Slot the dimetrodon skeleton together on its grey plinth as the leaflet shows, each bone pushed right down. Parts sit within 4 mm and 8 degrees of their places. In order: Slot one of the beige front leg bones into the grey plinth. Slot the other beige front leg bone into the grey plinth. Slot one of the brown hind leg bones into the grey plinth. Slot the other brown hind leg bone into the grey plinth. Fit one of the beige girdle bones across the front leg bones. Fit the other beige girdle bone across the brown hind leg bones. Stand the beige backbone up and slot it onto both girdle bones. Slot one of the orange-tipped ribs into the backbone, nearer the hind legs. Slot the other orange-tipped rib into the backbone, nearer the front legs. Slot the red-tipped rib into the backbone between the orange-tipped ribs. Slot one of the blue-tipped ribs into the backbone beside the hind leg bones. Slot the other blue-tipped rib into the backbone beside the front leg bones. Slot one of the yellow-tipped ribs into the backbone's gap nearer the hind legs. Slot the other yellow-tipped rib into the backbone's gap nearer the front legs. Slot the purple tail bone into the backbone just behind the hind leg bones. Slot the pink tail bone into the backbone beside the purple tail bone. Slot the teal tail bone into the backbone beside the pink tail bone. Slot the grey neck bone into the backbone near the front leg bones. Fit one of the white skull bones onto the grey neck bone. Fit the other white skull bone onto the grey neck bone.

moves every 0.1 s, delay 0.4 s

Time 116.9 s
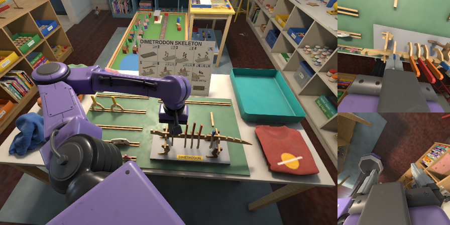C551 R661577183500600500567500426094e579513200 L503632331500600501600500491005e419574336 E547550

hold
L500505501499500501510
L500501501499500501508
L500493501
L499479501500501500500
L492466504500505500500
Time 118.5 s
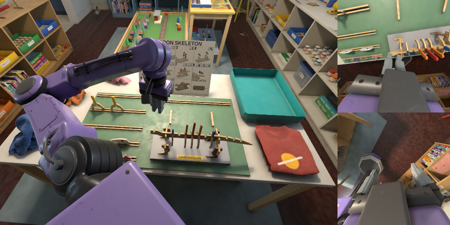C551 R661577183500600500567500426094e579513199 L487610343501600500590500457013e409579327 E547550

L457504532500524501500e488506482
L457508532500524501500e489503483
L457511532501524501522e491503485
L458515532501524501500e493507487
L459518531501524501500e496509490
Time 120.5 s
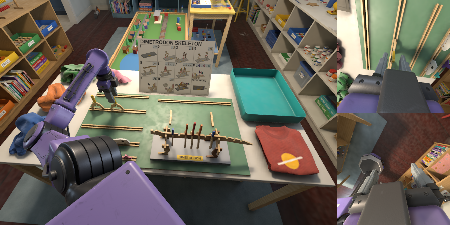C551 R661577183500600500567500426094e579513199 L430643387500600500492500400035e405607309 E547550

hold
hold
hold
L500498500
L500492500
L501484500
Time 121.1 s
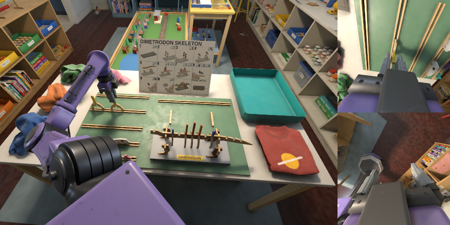C551 R661577183500600500567500426094e579513199 L430644387500600500493500400005e405608309 E547550

L508471498500498500500
L519461495500495500500e494476510
L533458491500490500500e494471512
L545461489500486500500e497469516
L554467488499482500500e500468519
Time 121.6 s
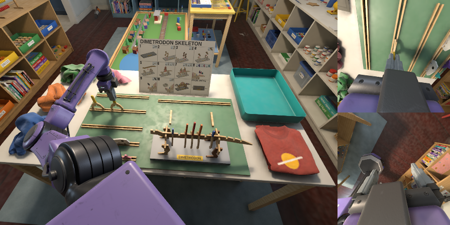C551 R661577183500600500567500426094e579513199 L430642387500600500493500400005e404607309 E547550

L558472488499479500500
L560475487499478499500
L561478487500478499500
L562479486500478499500
L562480486500478499500
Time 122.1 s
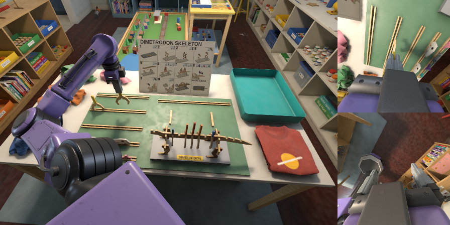C551 R661577183500600500567500426094e579513200 L444626384499600501508501400005e402595315 E547550

L562481485500478499500
L562482484500478499500
L562483483500478499500
L562483481500478499500
L561483480500477499500
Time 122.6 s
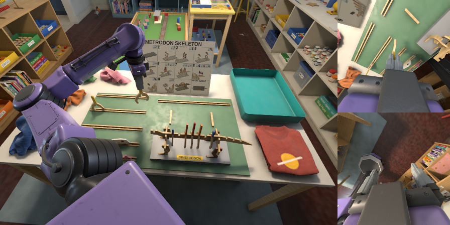C551 R661577183500600500567500426094e579513200 L470616378499600501540501408005e408582326 E547550

L560483478500477499500
L559483476500477499500
L558483473500478499500
L556483470500478499500
L554485466500478499500
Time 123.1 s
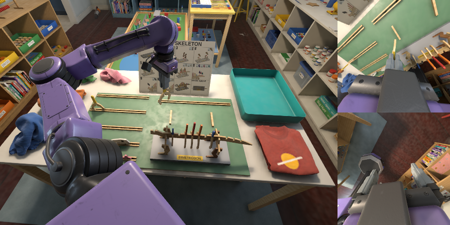C551 R661577183500600500567500426094e579513199 L497608370499600501568501427005e422569337 E547550

L550487460500478499500e541473503
L545490454500478499500e537475500
L535498448500478499500e530481499
L524508446500478499500e522485498
L511524450500481499500e512495500
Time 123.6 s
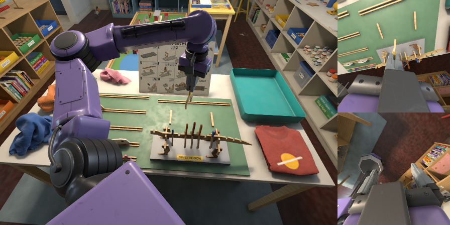C551 R661577183500600500567500426094e579513199 L522601358499600500588501453005e440555343 E547550

L501538459499485499500
L496546473499491499500
L496546485499495499500
L498536494
L499524498500499500500
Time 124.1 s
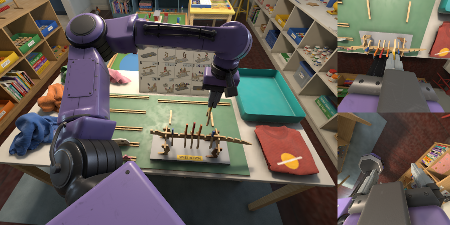C551 R661577183500600500567500426094e579513200 L536602336499600501599501484005e452547343 E547550

L500512499
Le500505502
L500501500
hold
hold
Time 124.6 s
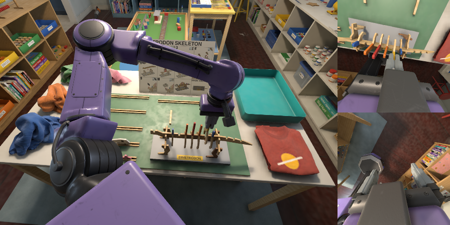C551 R661577183500600500567500426094e579513199 L535619329500600500600500492005e454551344 E547550

L500502500
L499505500500501500500
L499510500
L499513501
L500514501
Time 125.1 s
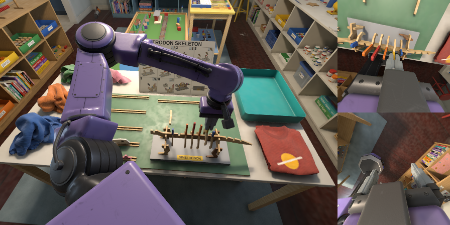C551 R661577183500600500567500426094e579513199 L535621329500600500600500492005e454552345 E547550

L500514500
L500512500
L500510499
L500505500
hold
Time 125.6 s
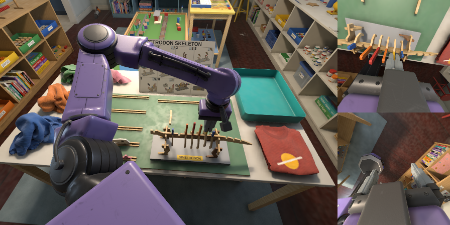C551 R661577183500600500567500426094e579513199 L535625329500600500600500491005e454553345 E547550

hold
L500502500500500500510
L500502500500500500508
hold
hold
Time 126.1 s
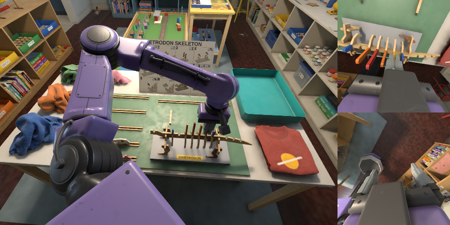C551 R661577183500600500567500426094e579513200 L535628329500600501600500491005e455554346 E547550

L499496500
L500489500
L499476501e495493497
L497460502e490488495
L490450505500501500500e482489494
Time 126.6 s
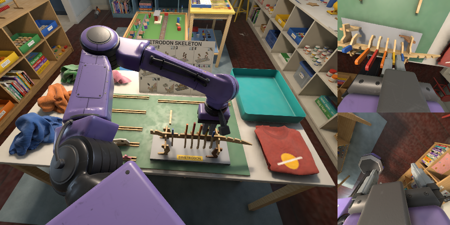C551 R661577183500600500567500426094e579513199 L535629329500600500600500491013e455554346 E547550

L480449510500504500500
L467459517500509500500
L455474523499515501500
L446489526499519501500
L441499527500521501500
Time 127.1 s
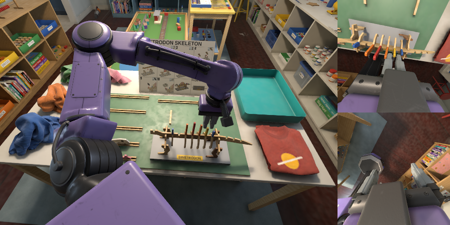C551 R661577183500600500567500426094e579513199 L534617329500600501600500491013e451551344 E547550

L440506526500522501500
L440509526500523501500
L440512525500523501500
L440513525500523502500
L439514525501523502500
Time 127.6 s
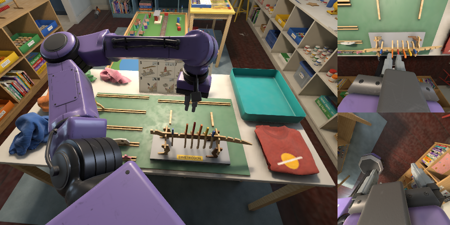C551 R661577183500600500567500426094e579513199 L515606339501600500595499470013e431558340 E547550

L439514525501523502500e470543465
L440514524500523501500
L440514524500523502500e478528465
L439514525500522502500e480521466
L439514525500522502500e481514467
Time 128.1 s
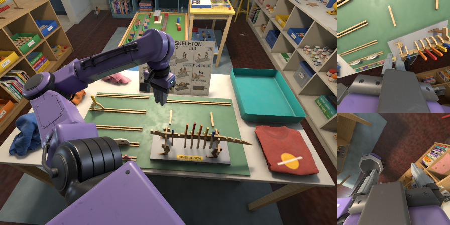C551 R661577183500600500567500426094e579513199 L489610350501600500580499440013e411581329 E547550

L439514525501522501522e484510469
L439514525501523501500e487506473
L439514525500523501500e489504477
L439514525500523501500e492502482
L440515526500523501500e494501486
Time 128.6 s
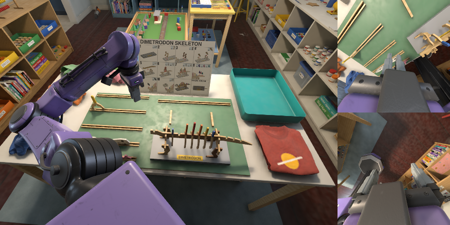C551 R661577183500600500567500426094e579513199 L463616361501600500555499417013e401594314 E547550

L440515526501523501500e497503491
L440517526501522501500e499504495
L441518526501521501500
L443522526501517501500
L445526526501512501500
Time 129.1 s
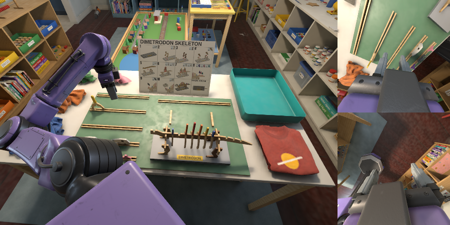C551 R661577183500600500567500426094e579513199 L437622373501600499524499403035e397596305 E547550

L454532523501507501500e514521510
L467537517e514521508
L481535510e512520504
L491528505
L497517502
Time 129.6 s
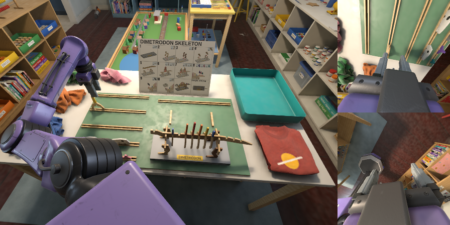C551 R661577183500600500567500426094e579513199 L412630384501600500495500400035e399600305 E547550

L499509500
L500503499500500501500
hold
L500500500
hold
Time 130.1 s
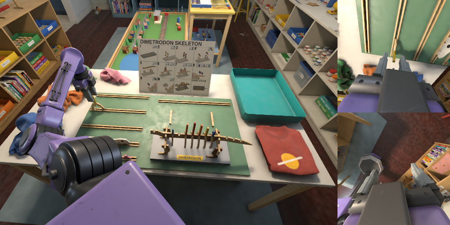C551 R661577183500600500567500426094e579513199 L403643389501600500492500400035e403607307 E547550

L500500500500500500465
hold
hold
hold
hold
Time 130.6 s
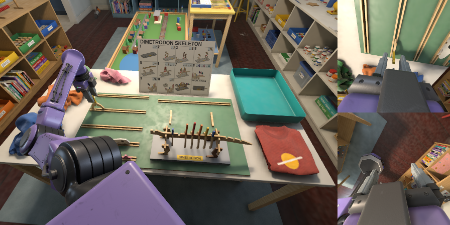C551 R661577183500600500567500426094e579513199 L403644389500600500492500400035e403607307 E547550

hold
L500496500
L500488500
L503475497500499500500
L510461492500496500500
L518452485500491500500e486476495
L527448479500485500500
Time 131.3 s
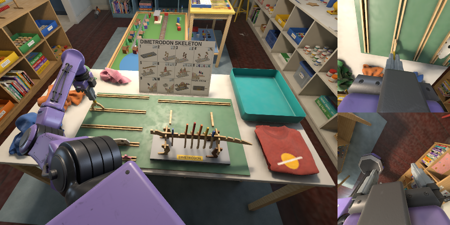C551 R661577183500600500567500426094e579513199 L403644389500600500493500400005e403607307 E547550

L534450474499481500500e481463487
L539454470499478499500e481457486
L542459468499477499500e485459488
L545462466499477499500
L546465465499477499500
